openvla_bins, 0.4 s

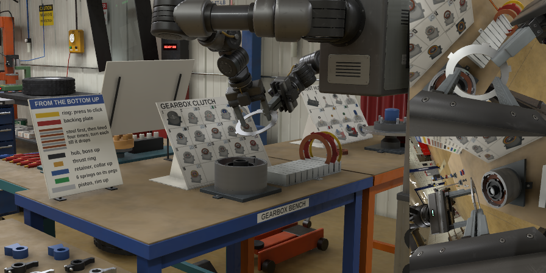R 200 -80 1829, -62 59 -52, 36 80 48, 2. L 158 -54 1794, 36 80 48, 91 -20 -35, 74. Camera 1268, 0 -99 -16

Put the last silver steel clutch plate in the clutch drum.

128 128 128 128 128 128 0 128 130 129 128 128 128 248
